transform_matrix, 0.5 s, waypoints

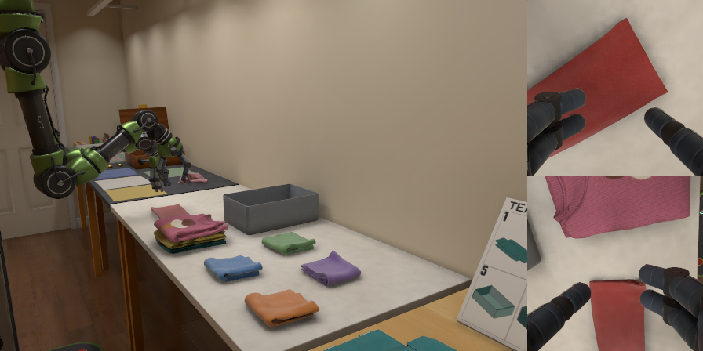R 514 -153 202, 11 0 -99, -99 4 -11, 39, tips 0 -29 145, 12 28 147, -12 28 147. L 540 127 120, 12 1 -99, 66 75 9, 48, tips 0 33 145, 12 -32 146, -12 -32 147. Base. Camera 57 -1664 538, 47 86 -21, 88 -48 -3
right matrix: -0.043 -0.993 0.106 0.514 -0.999 0.044 0.000 -0.153 -0.005 -0.106 -0.994 0.202; gripper: 0.039; thumb: 0.000 -0.029 0.145; index: 0.012 0.028 0.147; middle: -0.012 0.028 0.147
left matrix: -0.740 0.661 0.122 0.540 0.667 0.745 0.007 0.127 -0.087 0.086 -0.992 0.120; gripper: 0.048; thumb: 0.000 0.033 0.145; index: 0.012 -0.032 0.146; middle: -0.012 -0.032 0.147
base: 0.000 0.000 0.000

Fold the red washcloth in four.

right matrix: -0.043 -0.993 0.106 0.515 -0.999 0.044 0.001 -0.153 -0.005 -0.106 -0.994 0.202; index: 0.012 0.027 0.147
left matrix: -0.993 0.121 0.012 0.555 0.121 0.993 0.009 0.064 -0.010 0.011 -1.000 0.057; index: 0.012 -0.032 0.147
